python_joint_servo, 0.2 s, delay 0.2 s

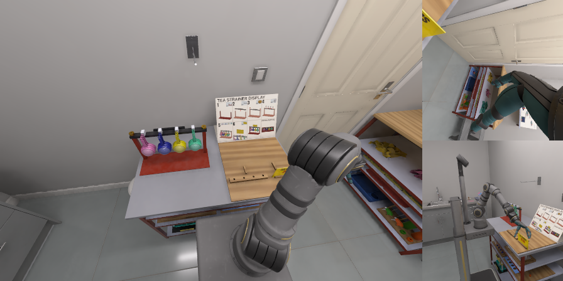R joints 32 21 -36 111 30 2 -66, 247 -484 1019, -36 -49 -79, 80 -60 1, 81, tips 13 -11 103, 20 85 105, 5 90 105. Torso joints 582. Base. Head -8 47. Camera 18 147 1554, 68 -9 -73, -14 -99 0
arm.servo_j([0.557, 0.364, -0.633, 1.944, 0.521, 0.029, -1.160])
arm.gripper.move(0.081)
arm.move_thumb(0.013, -0.011, 0.103)
arm.move_index(0.020, 0.085, 0.105)
arm.move_middle(0.005, 0.090, 0.105)
torso.move(0.582)
base.move(0.000, 0.000, 0.000)
head.move(-0.139, 0.821)

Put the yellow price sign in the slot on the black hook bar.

arm.servo_j([0.865, 0.368, -0.284, 1.962, 1.075, 0.666, -1.836])
arm.move_thumb(0.013, -0.010, 0.103)
arm.move_index(0.020, 0.089, 0.105)
